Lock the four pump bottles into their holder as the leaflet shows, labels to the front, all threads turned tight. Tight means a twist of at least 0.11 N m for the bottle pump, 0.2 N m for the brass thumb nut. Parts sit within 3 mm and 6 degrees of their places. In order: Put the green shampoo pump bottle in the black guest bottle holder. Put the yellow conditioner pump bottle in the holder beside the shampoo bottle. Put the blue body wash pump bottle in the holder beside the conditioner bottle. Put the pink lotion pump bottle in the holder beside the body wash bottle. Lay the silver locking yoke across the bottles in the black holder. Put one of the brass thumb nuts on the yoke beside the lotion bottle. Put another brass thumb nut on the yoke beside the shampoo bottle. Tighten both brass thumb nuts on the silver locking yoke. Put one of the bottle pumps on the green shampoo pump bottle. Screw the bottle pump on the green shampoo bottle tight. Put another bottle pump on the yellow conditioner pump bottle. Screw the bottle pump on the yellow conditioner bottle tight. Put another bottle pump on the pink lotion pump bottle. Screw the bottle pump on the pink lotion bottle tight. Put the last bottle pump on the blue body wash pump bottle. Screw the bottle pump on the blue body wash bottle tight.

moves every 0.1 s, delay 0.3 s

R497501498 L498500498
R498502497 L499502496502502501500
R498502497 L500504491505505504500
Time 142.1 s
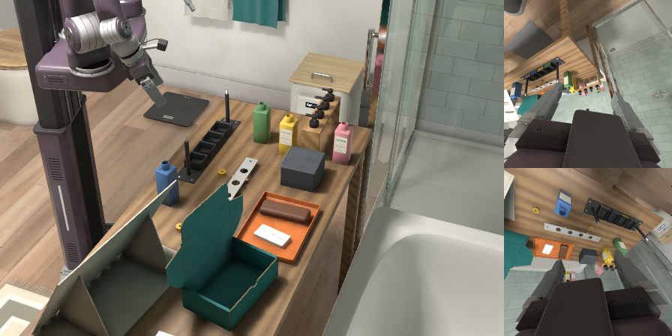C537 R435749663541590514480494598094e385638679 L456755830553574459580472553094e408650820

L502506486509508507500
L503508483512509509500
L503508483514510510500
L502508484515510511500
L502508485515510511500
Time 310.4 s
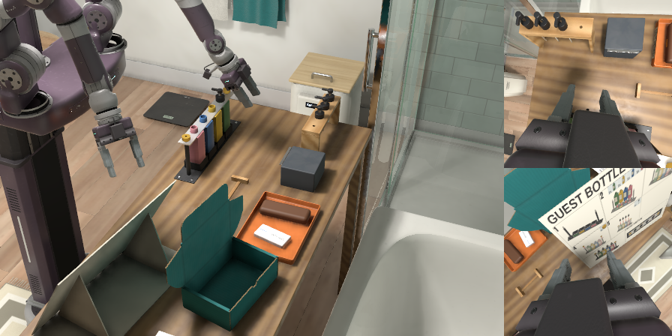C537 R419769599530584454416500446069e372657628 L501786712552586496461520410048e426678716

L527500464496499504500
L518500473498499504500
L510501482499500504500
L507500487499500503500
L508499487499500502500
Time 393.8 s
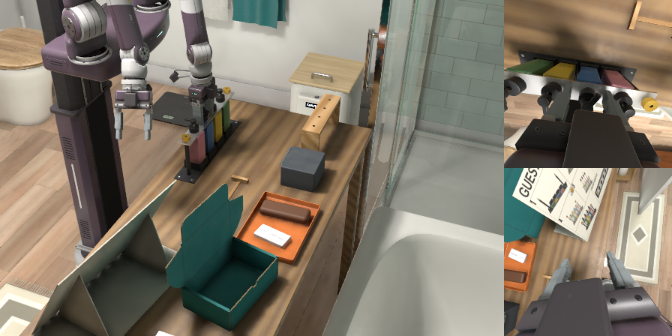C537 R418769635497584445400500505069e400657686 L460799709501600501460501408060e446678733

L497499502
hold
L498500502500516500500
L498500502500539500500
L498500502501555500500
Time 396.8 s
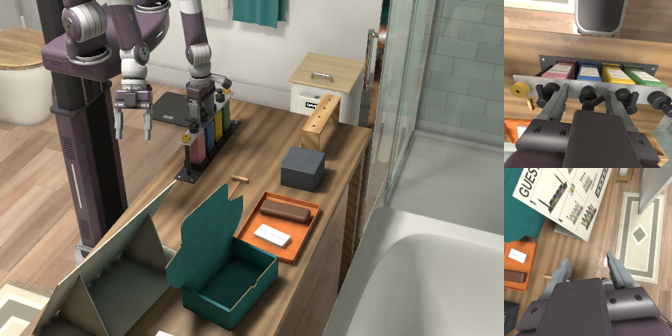C537 R418769635497584445400500505069e400657686 L459800709501600500537500593070e446678734

L499499501499441500500
L499499501499440501500
L500499501499440501500
L500499501500441501500
L500499501499441501500
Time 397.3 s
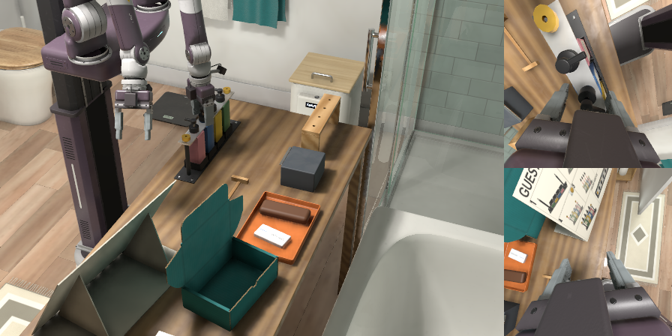C537 R418769635497584445400500505069e400657686 L459800709501600500437501577070e446678734

L499500501499440501500
L499500502499440500500
L499499502500441501500
L499499502499440501500
L500499501499441501500
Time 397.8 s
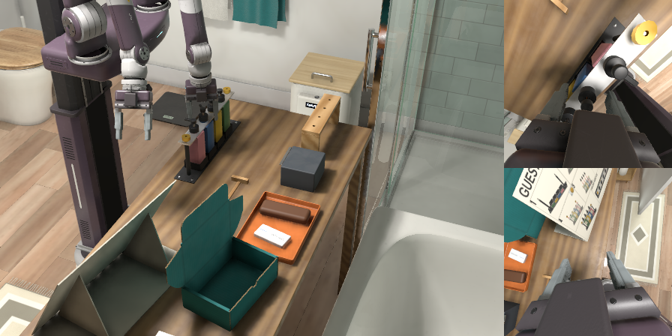C537 R418769635497584445400500505069e400657686 L460800709501600500402501481070e446678734

L499499502499441500500
L499499502499441500500
L499499501499441501500
L500499501499440501500
L500499501499440501500
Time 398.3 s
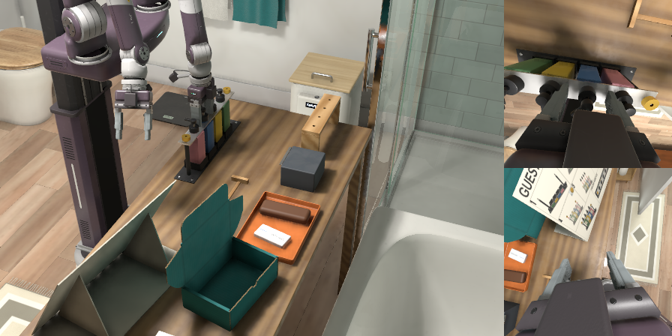C537 R418769635497584445400500505069e400657686 L460800709501600500470500405070e446678734

L500499501499441500500
L499499501499441500500
L499499501499441500489
L499499501499440500500
L500499502499440501500
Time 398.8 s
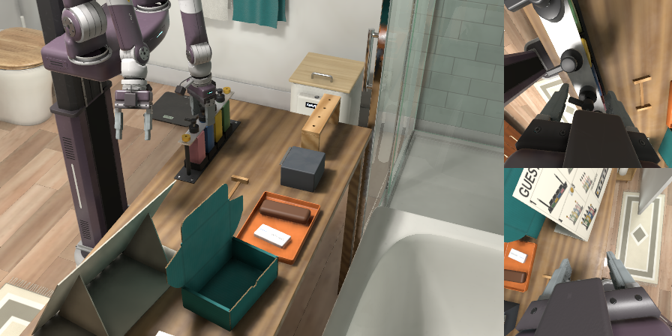C537 R418769635497584445400500505069e400657686 L460800709501600500570500428070e446679734

L499499502499455500500
L499500502500478500500
L499500501500495500500
hold
L500499501500501500484
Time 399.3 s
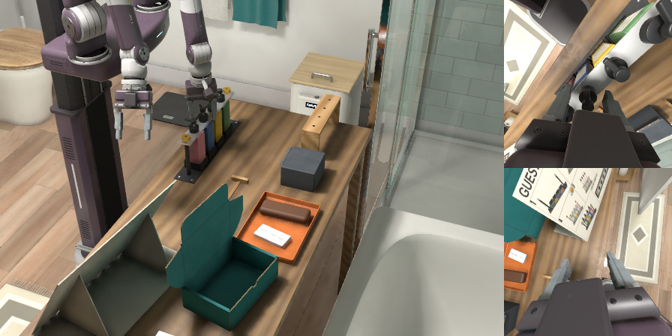C537 R418769635497584445400500505069e400657686 L460800709501600500598499520059e446679735

L500499502
L500499502499500499469
L500499502
hold
L500499502500515500500
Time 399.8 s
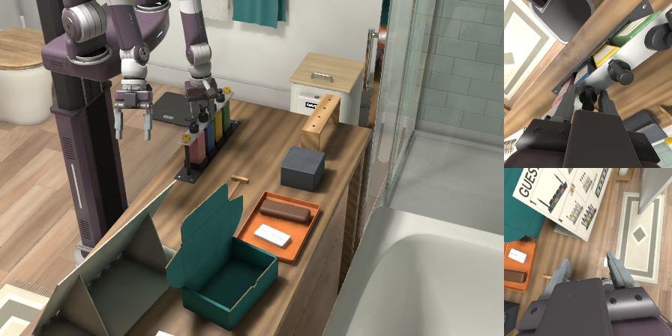C537 R418769635497584445400500505069e400657686 L460800709501600500597499524043e446679734

L500499501501539499500
L500499501501556499500
L500499502501560499500
L500499502501560499500
L500499502501561498500
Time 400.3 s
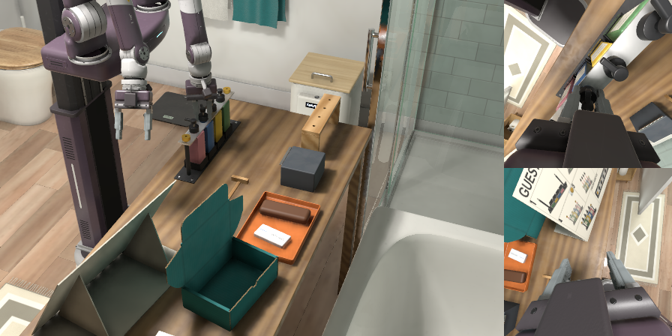C537 R418769635497584445400500505069e400657686 L460800709501600500600499500030e446679735

L500499501501561498500
L500499501501561499500
L501499501501561499500
L501499501500561499500
L500499501501561499500
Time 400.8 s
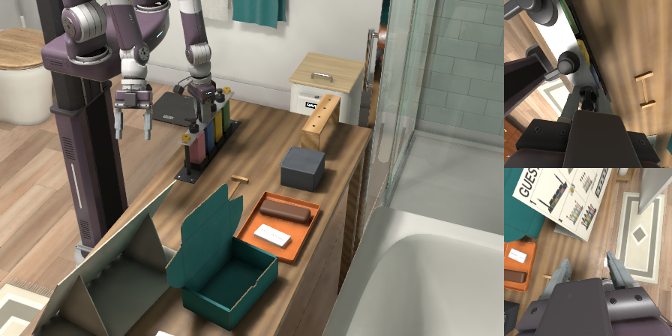C537 R418769635497584445400500505069e400657686 L460800709501600500546500411030e446679735

L500499501501561499500
L500499501501561499500
L500499502501561499500
L500499502501562498500
L500499502501561498500
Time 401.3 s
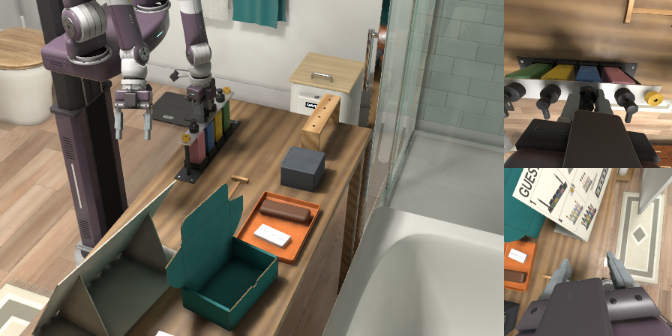C537 R418769635497584445400500505069e400657686 L460800709501600500442500419030e446679734

L500499502501561498500
L501499502501561498500
L501499501501562498500
L501499501501561498500
L500499501501561498500
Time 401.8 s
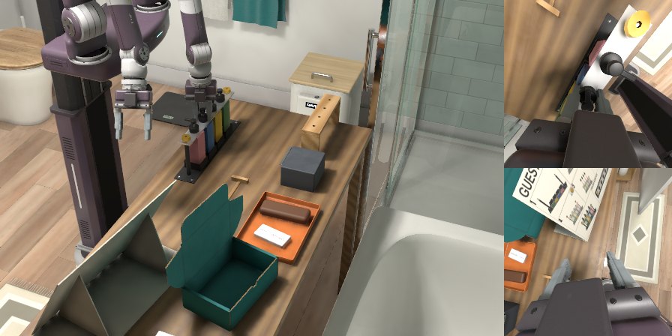C537 R418769635497584445400500505069e400657686 L459800709500600500401500515030e446679734

L500499501500560498500
L500499501500551499500
L500499501500537499500
L500499501500527499500
L500499501500523499500
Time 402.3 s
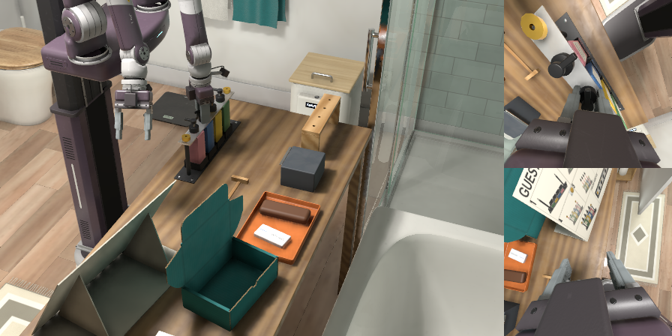C537 R418769635497584445400500505069e400657686 L460800709501600500469500595030e446679734

L500499501500522499500
L500499502500523499500
L500499502500523499500
L500499502500523500500
L500499502500517500500
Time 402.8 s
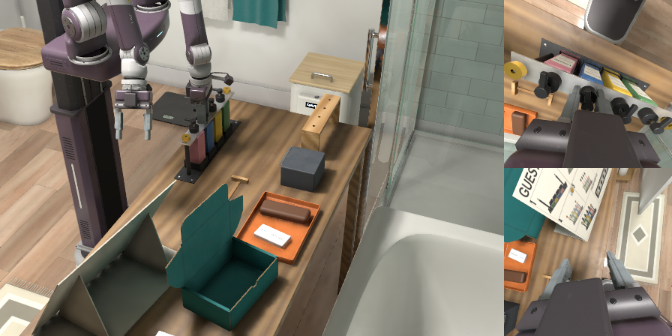C537 R418769635497584445400500505069e400657686 L460800709501600500521500598030e446679734

L500499502500508500500
hold
hold
L499499502500501500518
hold
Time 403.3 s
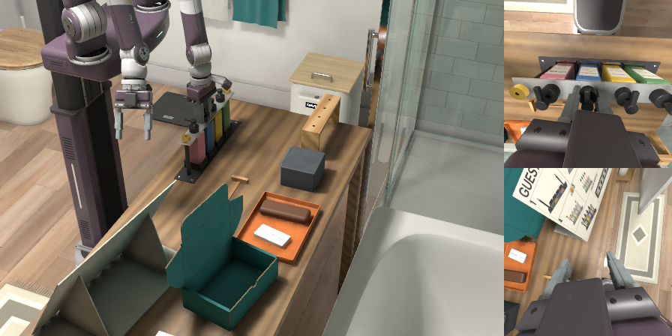C537 R418769635497584445400500505069e400657686 L460800709501600499550500586030e446679734

hold
hold
L500499500
hold
hold
hold
